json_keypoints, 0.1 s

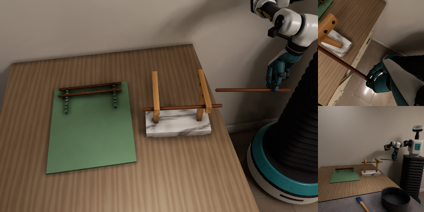R 399 -413 209, 69 8 -72, -65 -35 -67, 6, tips 15 39 125, 22 60 126, 3 60 126, -10 40 66, -21 39 59. Base. Camera 1159 -615 924, -61 -17 -77, -28 96 1
{"arm": {"points": [316.1, -422.9, 294.8, 407.9, -408.4, 217.8, 390.9, -417.4, 200.2], "thumb": [15.2, 39.0, 125.0], "index": [21.5, 60.4, 126.3], "middle": [3.3, 59.8, 125.7], "ring": [-9.9, 40.2, 65.9], "little": [-21.4, 39.2, 59.4]}, "base": [0.0, 0.0, 0.000]}

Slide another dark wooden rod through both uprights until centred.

{"arm": {"points": [325.0, -436.9, 284.7, 415.8, -419.7, 207.5, 402.8, -425.6, 193.5], "thumb": [15.8, 60.9, 116.2], "index": [20.6, 50.1, 123.6], "middle": [4.1, 51.1, 122.0], "ring": [-10.0, 40.2, 66.0], "little": [-21.4, 39.0, 59.7]}, "base": [0.1, -0.1, 0.000]}
